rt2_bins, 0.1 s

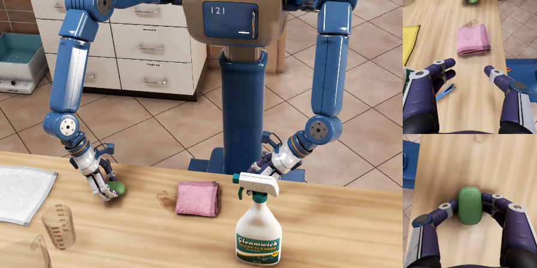R 609 -261 19, -2 41 -91, 97 21 8, 42, tips 0 -30 145, 12 28 146, -12 30 146. L 598 113 95, 11 -71 -70, -99 -1 -15, 53, tips 0 36 146, 12 -34 147, -12 -35 146. Camera 1586 227 1113, -73 -17 -66, -19 98 -5

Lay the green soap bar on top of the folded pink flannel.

0 128 128 128 128 128 128 200 128 128 128 128 128 128 128 128 128 128 128 128 128 128 128 147 128 128 128 128 128 128 128 128 128
